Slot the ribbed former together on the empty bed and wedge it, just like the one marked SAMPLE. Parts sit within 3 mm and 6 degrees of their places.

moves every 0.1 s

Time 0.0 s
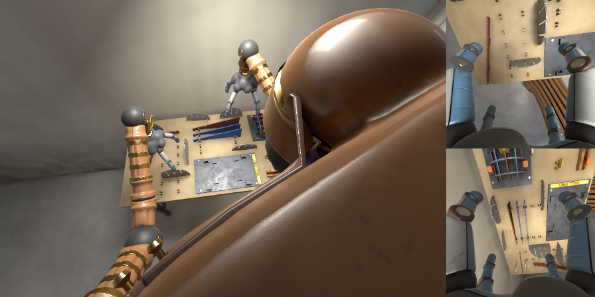C562 R527684424500600500430500428196t500390679i609500679m500609679r391500679e578650340 L424697349500600500570500572196t500610679i610500679m500390679r390500679e440661251 E454562

R500499498 L500499498
Li503500499r497500499
Li513500495r487500495
Li523500489r477500489
Li529500483r471500483
Li522500484r478500484
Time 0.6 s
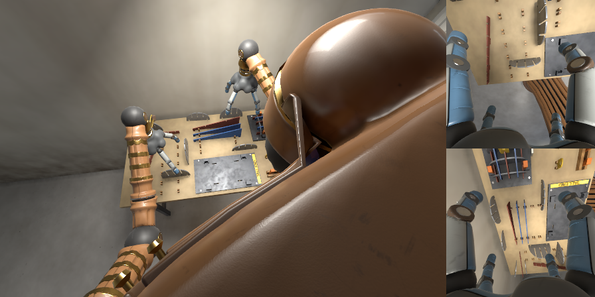C562 R527684424500600500430500428196t500390679i609500679m500609679r391500679e578650340 L424697349500600500570500572196t500610679i638500665m500390679r362500665e440661251 E454562

Li511500491r489500491
Li505500496r495500496
hold
hold
Li504500496r496500496
L500498499
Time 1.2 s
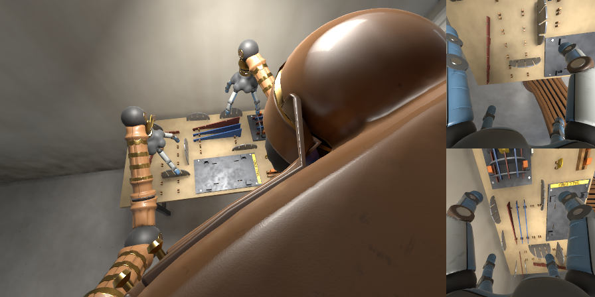C562 R527684424500600500430500428196t500390679i609500679m500609679r391500679e578650340 L424697349500600500570500572196t500610679i643500660m500390679r357500660e440661251 E454562

L500497501501500500500i504500497r496500497e495498503
L501497502i505500496r495500496e491497503
L501497502501500500500i503500497r497500497e488497503
L500496502e486496503
L500496501e485496502
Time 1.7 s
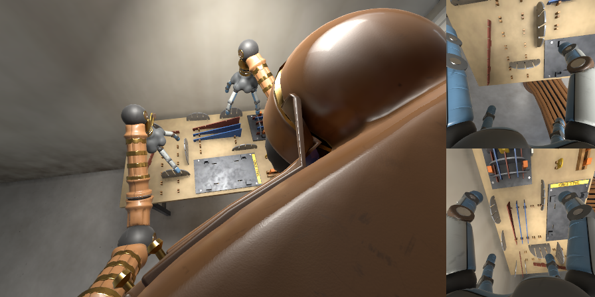C562 R527684424500600500430500428196t500390679i609500679m500609679r391500679e578650340 L424696351499600501570500572196t500610679i644500660m500390679r356500660e435660252 E454562

Li503500497r497500497e484496501
L500500498e483497500
L500501497e483497500
L499502496e484496499
L499502495499500499500e486496499
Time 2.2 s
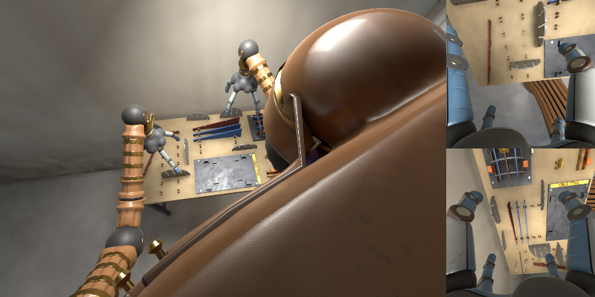C562 R527684424500600500430500428196t500390679i609500679m500609679r391500679e578650340 L424696351499600501570500572196t500610679i644500660m500390679r356500660e427659251 E454562

L499502495e489497500
L500502496e492498501
L500501497500500500500e495498502
hold
hold
hold
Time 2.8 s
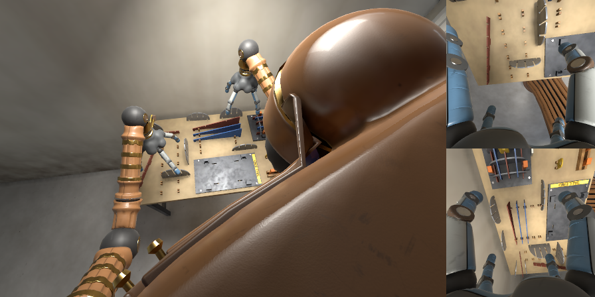C562 R527684424500600500430500428196t500390679i609500679m500609679r391500679e578650340 L424698349500600500570500572196t500610679i644500660m500390679r356500660e423658250 E454562

hold
L500499498
L500498497
hold
L500499497
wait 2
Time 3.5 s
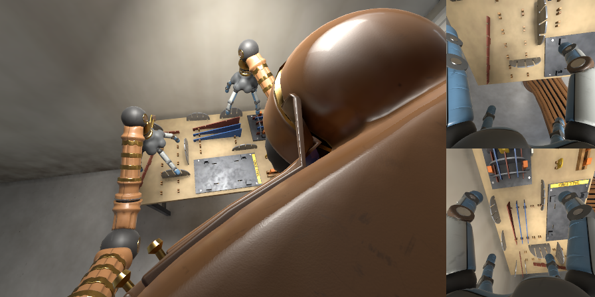C562 R527684424500600500430500428196t500390679i609500679m500609679r391500679e578650340 L424697349500600500570500572196t500610679i644500660m500390679r356500660e423659249 E454562

R496494495500497500500t500503500i497500500m500497500r503500500e504495505 L495497492500504500500t500496500i502500498m500504500r498500498
R491489492500493500500t500509500i491500500m500491500r509500500e508491508 L491495485500508500500t500491500m500509500
R489487490501492500500t500512500i489500500m500489500r511500500e509488510 L489494482500509500500t500488500m500512500e487501489
R488487490500492500500t500510500i489500500m500489500r511500500e508488510 L490493481500510500500t500490500i503500497m500511500r497500497e475497489
R488487490500492500500t500507500i489500500m500489500r511500500e507488511 L489494481500510500500t500493500m500511500e468494488
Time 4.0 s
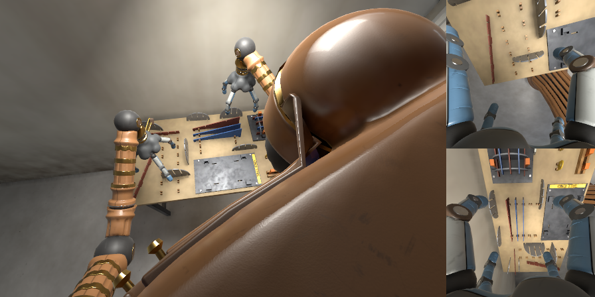C562 R523680421500600500438501422178t500402679i599500679m500599679r401500679e582646343 L420695343499600500577500563177t500598679i643500661m500402679r357500661e418660244 E454562

R488488490500492500500t500505500i489500500m500489500r511500500e506489510 L489495481499509499500t500495500m500511500e469493488
R489488491500491501500t500505500i489500500m500489500r511500500e506489511 L489495482499509499500t500495500m500511500e471493489
R485486488499489501500t500506500i489500500m500489500r511500500e506487513 L487493478499512500500t500494500m500511500e470493486
R481483485499486500500t500507500i489500500m500489500r511500500e507482517 L484491473499515500500t500493500m500511500e467492481
R478482483500484500500t500508500i489500500m500489500r511500500e509476520 L482490470499516499500t500492500m500511500e466490478
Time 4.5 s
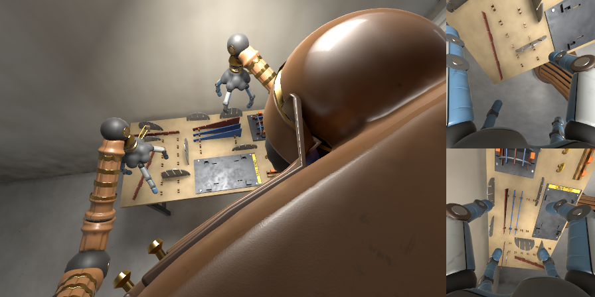C562 R514673415501600500456500410148t500413679i580500679m500580679r420500679e586639349 L413692331499600500591501543147t500587679i642500661m500420679r358500661e402657233 E454562

R476482482500483501500t500509500i489500500m500489500r511500500e511471523 L480490467499517499500t500492500m500512500e467489475
R474483480499481501500t500509500i489500500m500489500r511500500e511465527 L478489464499519499500t500492500m500512500e467489472
R471484478499479501500t500509500i488500500m500488500r512500500e508461530 L476488461499521499500t500492500m500512500e468488468
R470487477500479501500t500509500i488500500m500488500r512500500e504459531 L474487457499524499500t500492500m500512500e469487464
R470490478500479501500t500509500i488500500m500488500r512500500e500458530 L471486453499526499500t500492500m500512500e471486460
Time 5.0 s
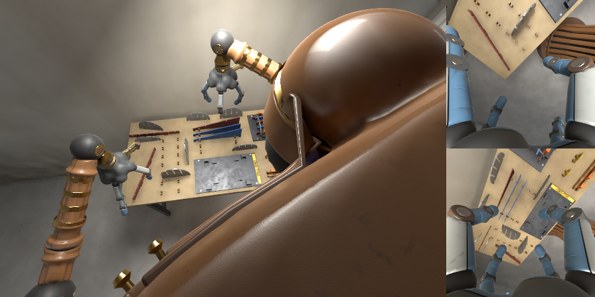C562 R501665406500600501488501401119t500426679i564500679m500564679r436500679e592620363 L403687315499600501600501510119t500575679i642500661m500437679r358500661e386652215 E454562

R474492481499482501500t500511500i487500500m500487500r513500500e496465526 L468486450498528499500t500490500m500512500e474484456
R483494486499487501500t500512500i487500500m500487500r513500500e495476518 L467486448498529500500t500488500m500513500e475482453
R491497491499493501500t500512500i487500500m500487500r513500500e497487510 L467487447499529500500t500488500m500513500e476479450
Rt500513500i487500500m500487500r513500500 L468487447498529499500t500487500m500513500e478476448
Rt500513499i487500499m500487499r513500499 L468488447498529499500t500487500m500513500e481472447
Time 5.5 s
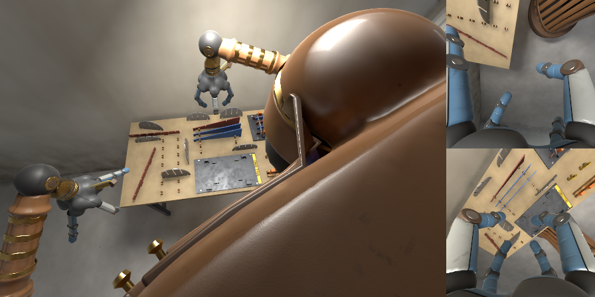C562 R492663399500600500512500401077t500446679i543500679m500543679r457500679e591608372 L385679285500600501588501452079t500556679i642500661m500458679r358500661e374643186 E454562

Rt500513499i486500499m500486499r514500499 L467489447499529500500t500487500m500513500e484469445
Rt500513500i487500500m500487500r513500500 L466489447499530500500t500487500m500513500
Rt500511500i490500500m500489500r511500500 L466490446499530499500t500487499m500514499
Rt500512500m500494500r506500500 L467490446499529499500t500487499m500514499
Rt500512500 L468491447499529500500t500487500m500507499
